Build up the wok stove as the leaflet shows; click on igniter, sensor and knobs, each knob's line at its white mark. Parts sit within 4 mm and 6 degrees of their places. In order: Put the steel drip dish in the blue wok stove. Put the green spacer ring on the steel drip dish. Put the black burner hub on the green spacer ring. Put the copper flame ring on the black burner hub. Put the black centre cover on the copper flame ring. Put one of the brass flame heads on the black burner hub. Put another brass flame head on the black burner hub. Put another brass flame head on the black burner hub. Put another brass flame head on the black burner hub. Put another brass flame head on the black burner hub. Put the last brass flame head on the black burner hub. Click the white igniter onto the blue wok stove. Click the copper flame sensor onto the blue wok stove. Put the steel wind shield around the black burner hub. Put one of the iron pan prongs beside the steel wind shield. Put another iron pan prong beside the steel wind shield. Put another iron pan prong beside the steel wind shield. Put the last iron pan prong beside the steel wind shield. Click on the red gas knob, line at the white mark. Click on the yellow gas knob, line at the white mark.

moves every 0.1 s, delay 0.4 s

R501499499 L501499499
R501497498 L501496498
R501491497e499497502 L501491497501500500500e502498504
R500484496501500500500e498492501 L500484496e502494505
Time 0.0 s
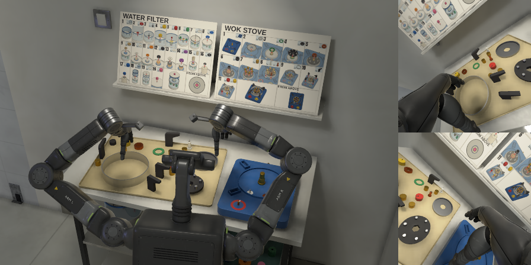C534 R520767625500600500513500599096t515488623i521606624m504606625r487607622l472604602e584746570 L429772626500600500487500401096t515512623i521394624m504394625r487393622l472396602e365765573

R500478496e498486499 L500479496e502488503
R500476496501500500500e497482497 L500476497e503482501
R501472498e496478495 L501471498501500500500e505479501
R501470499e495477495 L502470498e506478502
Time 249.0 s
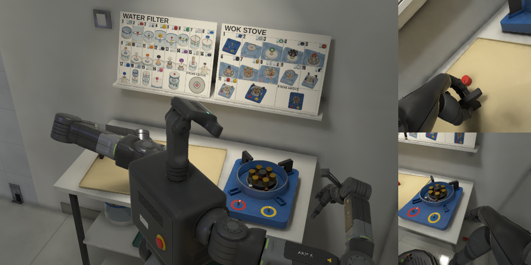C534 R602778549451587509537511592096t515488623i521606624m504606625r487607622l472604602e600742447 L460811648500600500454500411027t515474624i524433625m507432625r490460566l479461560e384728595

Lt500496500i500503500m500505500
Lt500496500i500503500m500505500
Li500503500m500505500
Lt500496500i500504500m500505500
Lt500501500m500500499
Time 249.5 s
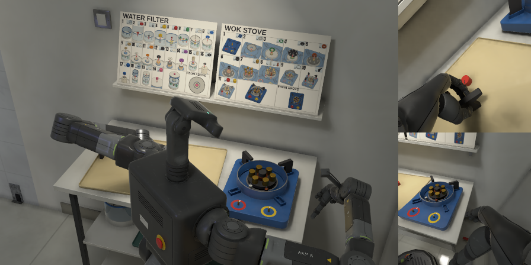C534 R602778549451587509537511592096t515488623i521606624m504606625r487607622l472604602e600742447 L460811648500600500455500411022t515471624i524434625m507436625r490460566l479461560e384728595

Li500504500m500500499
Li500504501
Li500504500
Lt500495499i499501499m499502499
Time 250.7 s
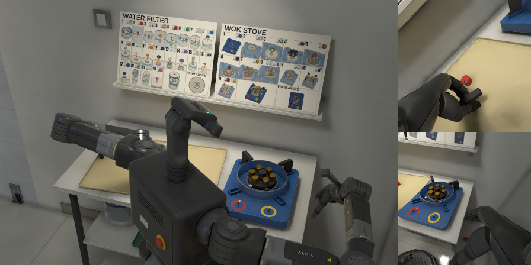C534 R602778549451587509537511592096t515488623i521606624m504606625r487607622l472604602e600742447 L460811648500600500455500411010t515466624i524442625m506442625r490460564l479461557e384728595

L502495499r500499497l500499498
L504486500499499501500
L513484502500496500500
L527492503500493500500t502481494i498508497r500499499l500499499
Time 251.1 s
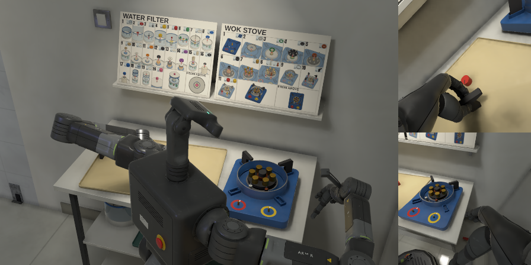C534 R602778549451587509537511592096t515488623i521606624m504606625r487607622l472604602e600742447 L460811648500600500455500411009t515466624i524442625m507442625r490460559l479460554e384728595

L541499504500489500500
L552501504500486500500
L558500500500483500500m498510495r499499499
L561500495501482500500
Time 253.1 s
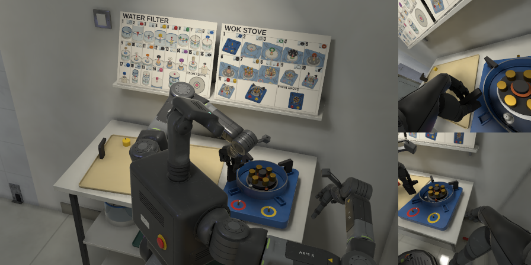C534 R603778549451586509537511592096t515488623i521606624m504606625r487607622l472604602e600742447 L536788614500600501541501409009t515466624i524442625m505443625r490457556l478458551e484720635

hold
L498498500500500500500
hold
hold
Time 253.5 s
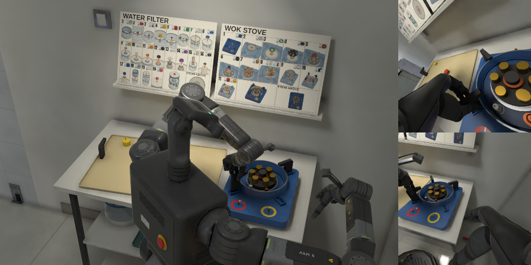C534 R603778549451586509537511592096t515488623i521606624m504606625r487607622l472604602e600742446 L539795611500600501545501411009t515466624i524442625m505442625r490457556l478458551e492719631

L499501500
L498503500
L498504499
L499503499
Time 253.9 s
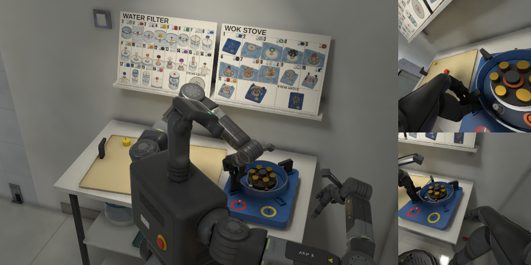C534 R603778549451586509537511592096t515488623i521606624m504606625r487607622l472604602e600742446 L538795611500600501545501411009t515466624i524442625m505442625r490457556l478458551e492719631

L499504500
L499504500
L499505500
L499504500
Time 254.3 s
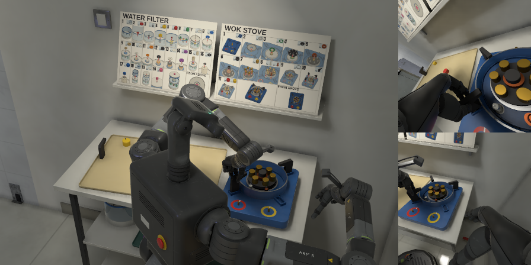C534 R603778549451586509537511592096t515488623i521606624m504606625r487607622l472604602e600742446 L538797611500600501545501411009t515466624i524442625m505442625r490457556l478458551e493720631

L499504500
hold
Lt500481493m500510495
L499498500
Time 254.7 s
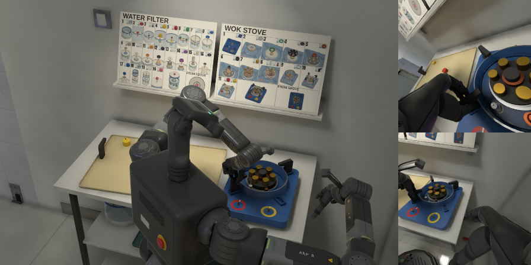C534 R603778549451586509537511592096t515488623i521606624m504606625r487607622l472604602e600742446 L538799611500600501545501411009t515466624i524442625m505442625r490457556l478458551e493721631

hold
hold
hold
hold
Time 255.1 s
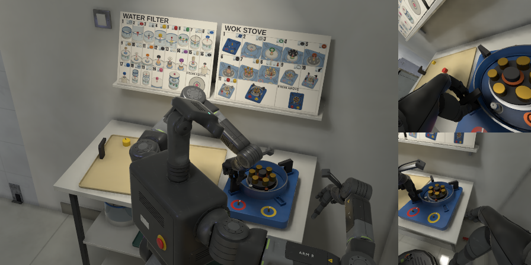C534 R603778549451586509537511592096t515488623i521606624m504606625r487607622l472604602e600742447 L538799611500600501545501411009t515466624i524442625m505443625r490457556l478458551e493722631

hold
L499500499t500491497i499504498m500506497
Lt499500500i500501500m500501500
Lt500501500i500499500m500499500
Lt500501500i500498500m500498500
L498498500t500501500i500497500m500498500
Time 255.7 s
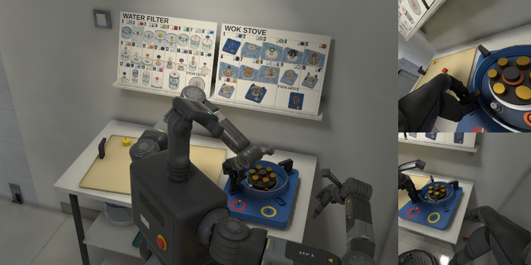C534 R603778549451586509537511592096t515488623i521606624m504606625r487607622l472604602e600742446 L538799611500600501545501411009t514466624i524442625m505442625r490457556l478458551e493722631

L498495500t500502500i500497500m500497500
L499488500t500506500i500493500m500493500r500502503l501502502
L498481501t501505500r500503504l500501503
L494474505500502500500r500502507l501502505e488476501
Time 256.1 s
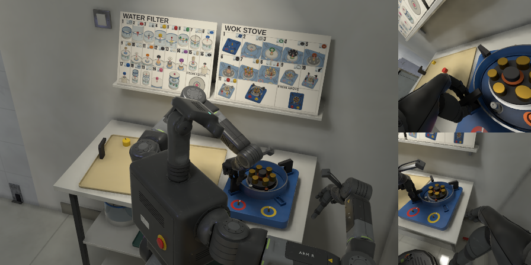C534 R603778549451586509537511592096t515488623i521606624m504606625r487607622l472604602e600742446 L538799611500600501545501411013t514468624i524440625m506440625r490457556l478458551e493722631

L487472512499506501500l500501504e479470502
L476479523499511503500m501499500r500500504l500500502e463478509
L466490532499516504500l500500502e448494515
L460498536499519504500r500500502
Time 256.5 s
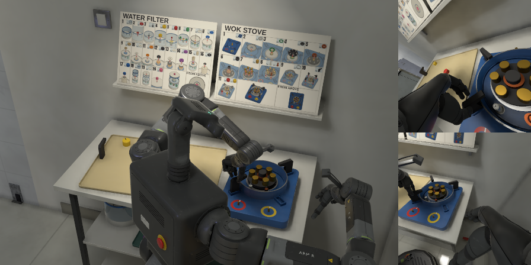C534 R603778549451586509537511592096t515488623i521606624m504606625r487607622l472604602e600742446 L538794611500600501545501411025t515473624i524434625m506434625r490460559l478459554e492720631

L458500537499520504500
L458500535499519504500l501500501
L458500534500519504500r500500501
L458500532500520504500l500500501
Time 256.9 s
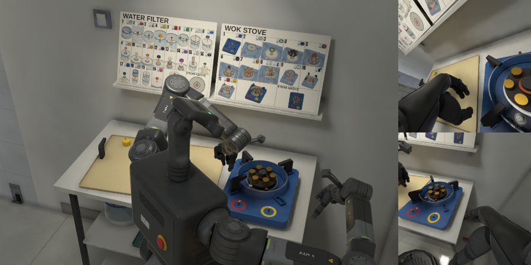C534 R603778549450586509537511592096t515488623i521606624m504606625r487607622l472604602e600742446 L528787621496600500529501404026t515474624i524433625m507432625r490460564l478460558e478712635

L458501531501520505500e421536489
L457501530501520505500
L455501529502520505500
L456500528502520504500
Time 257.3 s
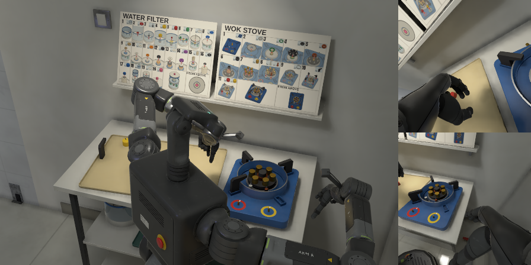C534 R603778549451586509537511592096t515488623i521606624m504606625r487607622l472604602e600742447 L511788635491600500502500400027t515474624i524433625m507432625r490460566l479460559e449717638

L456501526502519504500
L456502525502519504500
L455502524502520504500
L455502523503520504500
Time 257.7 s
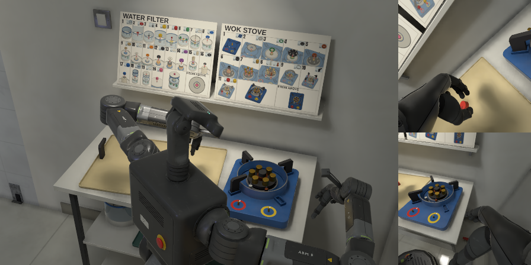C534 R603778550451586509537511592096t515488623i521606624m504606625r487607622l472604602e600742447 L496789646486599503478500403027t515474624i524433625m507432625r490460566l478460559e419731631

L454502522503520504500
L455503521503520504500
L454504521503520504500
L454504519504520504500e483503467
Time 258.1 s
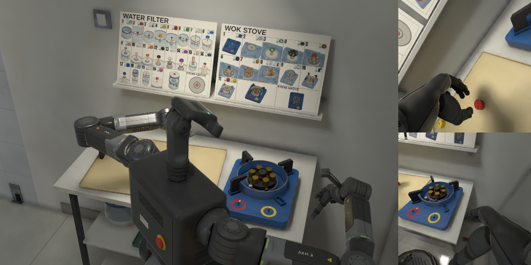C534 R602778549451586509537511592096t515488623i521606624m504606625r487607622l472604602e600742447 L476789658482598511449500414027t515474624i524433625m507432625r490460566l478460559e398744614

L454503518504520503500e486503470
L452504517504521503500e489503474
L453504516504520503500e492501480
L452505514504520503500e495506484
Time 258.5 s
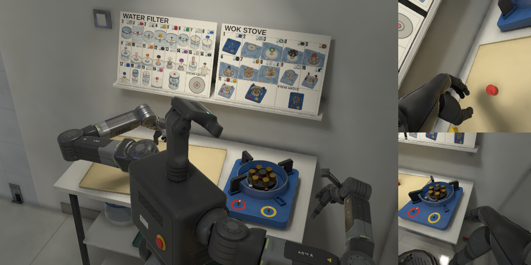C534 R602778549451586509537511592096t515488623i521606624m504606625r487607622l472604602e600742447 L458791667481596519428500430027t515474624i524433625m507432625r490460566l478460559e387748597

L452504514505520502500
L452505513505521502500
L451504512505521502500
L451505510504520502500
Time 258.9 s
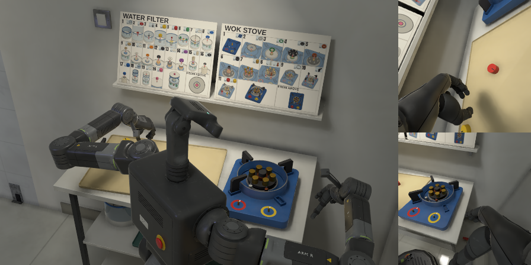C534 R602778549451587509537511592096t515488623i521606624m504606625r487607622l472604602e600742447 L438793674485594529412500452027t515474624i524433625m507432625r490460566l478460559e382749587

L451506509504520502500
L453505508504519501500
L452505508505519501500e511504523
L457506507504517501500e514503526
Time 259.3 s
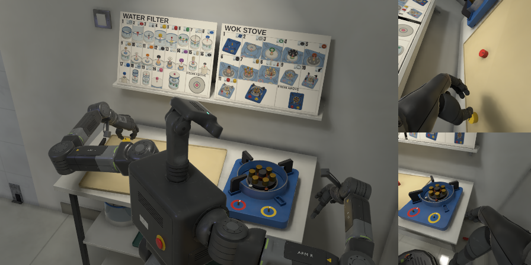C534 R602778549451587509537511592096t515488623i521606624m504606625r487607622l472604602e600742447 L421795679491592537403501475027t515474624i524433625m507432625r490460566l478460559e382753584

L464508505503514501500
L475512503502510501500
L484514501501507501500
L493510500
